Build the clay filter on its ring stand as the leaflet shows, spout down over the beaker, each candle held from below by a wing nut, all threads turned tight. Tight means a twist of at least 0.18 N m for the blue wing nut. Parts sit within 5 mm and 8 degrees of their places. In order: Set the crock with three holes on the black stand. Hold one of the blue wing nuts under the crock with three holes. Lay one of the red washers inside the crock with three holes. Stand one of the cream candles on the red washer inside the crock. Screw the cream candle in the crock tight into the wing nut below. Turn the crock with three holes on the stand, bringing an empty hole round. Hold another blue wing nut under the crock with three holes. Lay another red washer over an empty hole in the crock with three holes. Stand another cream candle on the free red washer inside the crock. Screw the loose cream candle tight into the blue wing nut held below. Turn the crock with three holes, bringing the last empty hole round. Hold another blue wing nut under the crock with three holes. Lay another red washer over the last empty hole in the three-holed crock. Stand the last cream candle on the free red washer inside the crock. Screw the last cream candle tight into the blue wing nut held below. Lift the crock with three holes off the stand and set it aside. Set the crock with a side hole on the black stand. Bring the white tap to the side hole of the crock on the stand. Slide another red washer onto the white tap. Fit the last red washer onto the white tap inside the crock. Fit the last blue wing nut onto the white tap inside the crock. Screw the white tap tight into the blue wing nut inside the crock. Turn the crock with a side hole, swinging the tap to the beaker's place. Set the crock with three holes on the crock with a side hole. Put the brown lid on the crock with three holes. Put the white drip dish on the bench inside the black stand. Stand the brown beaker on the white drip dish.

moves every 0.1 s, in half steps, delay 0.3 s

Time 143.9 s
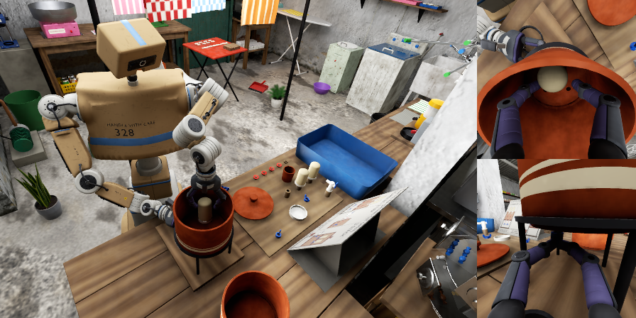C540 R486703388590483459459502409000t500494645i500507646e374690425 L491671386500600500600500498050t500533646i500467647e489599443

hold
hold
hold
R497498500
R495498497
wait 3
R497494503
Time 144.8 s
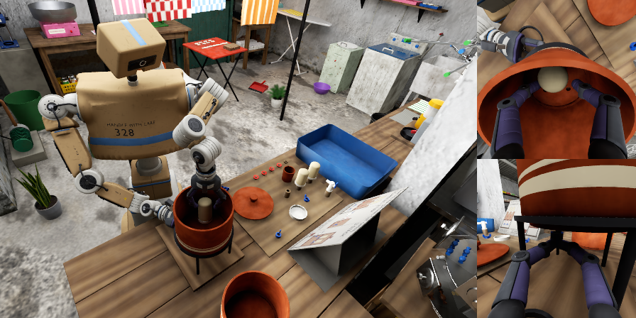C540 R485703388590483459459502409000t500494645i500507646e374690425 L491671386500600500600500498050t500533646i500467647e489599443

hold
hold
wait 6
R498496501
R500496500
hold
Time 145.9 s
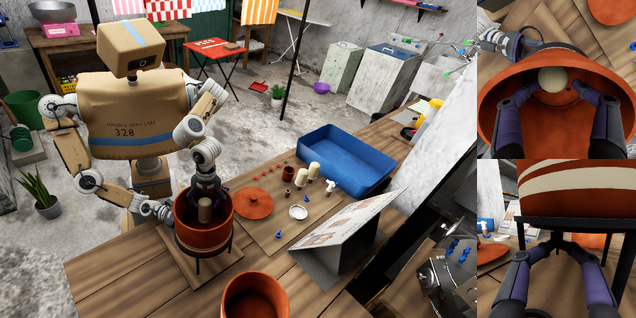C540 R485703388590483459459502409000t500494645i500507646e374690424 L491671386500600500600500498050t500533646i500467647e489599443

R500494500
hold
R500494500
hold
hold
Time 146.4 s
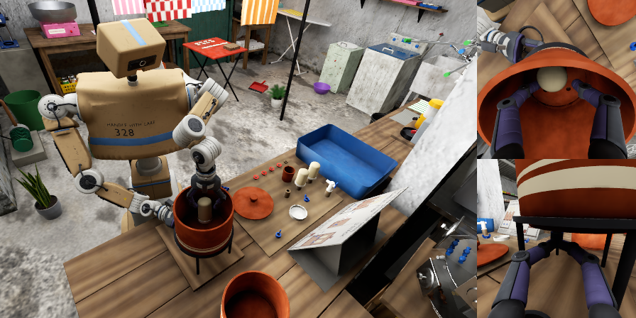C540 R486703387590483459459502409000t500494645i500507646e374689425 L491671386500600500600500498050t500533646i500466647e489599443

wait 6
R498496504
R498496504500498500500
R497496505
R497496505
R498496507
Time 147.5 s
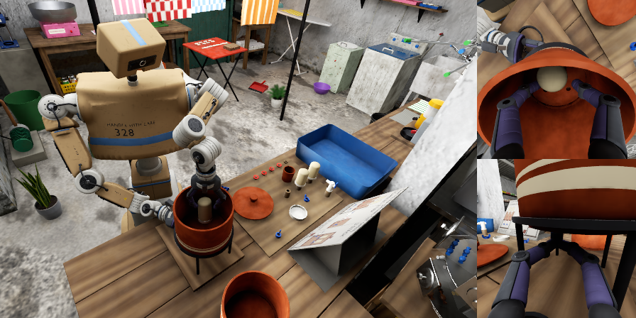C540 R486702388590483459459502409000t500494645i500507646e374689424 L491671386500600500600500498050t500533646i500466647e489599443

hold
R497498505
R497498503
hold
hold
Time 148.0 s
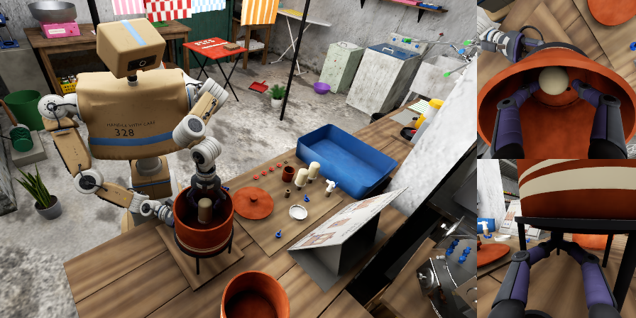C540 R486703388590483460459502409000t500494645i500507646e374690424 L491671386500600500600500498050t500533646i500466647e489599443

hold
hold
hold
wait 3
R497500503498502501500
R497504503
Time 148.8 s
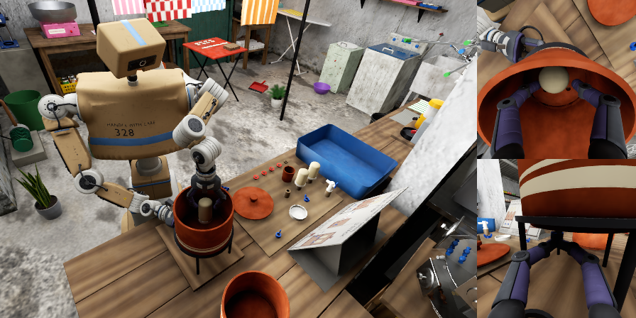C540 R486703388590483460459502409000t500494645i500507646e374690424 L491671386500600500600500498050t500533646i500466647e489599443

R497506503
R497506503
hold
hold
Rt500525485i500462473
hold
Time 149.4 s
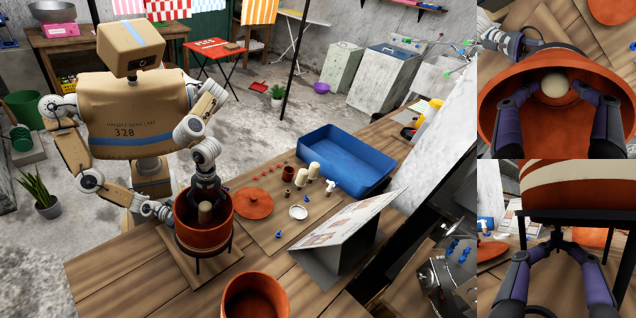C540 R486705389590483459459501409000t500494645i500507646e375690426 L491671386500600500600500498050t500533646i500466647e489599443

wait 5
R499498498502500499500 L498496504500498500500
Lt500495500i500506500
R499496498 L498500504i500511500
L498504504t500495500i500506500
L498504504t500495499i500507498
Lt500484495i500523492
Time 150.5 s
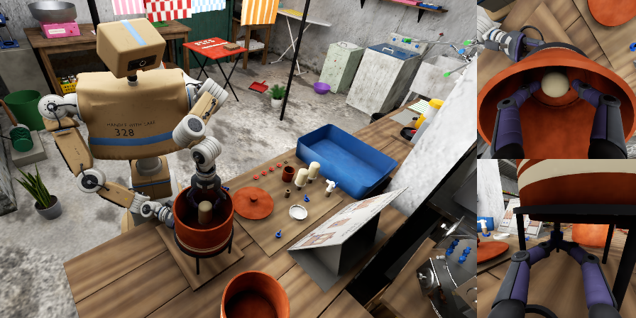C540 R486705388590483459459502409000t500494645i500507646e375690426 L491671386500600500600500499046t500531646i500468647e489599443

Lt500474490i500538483
Lt500471488i500542480
Lt500471488i500542480
Lt500471489
hold
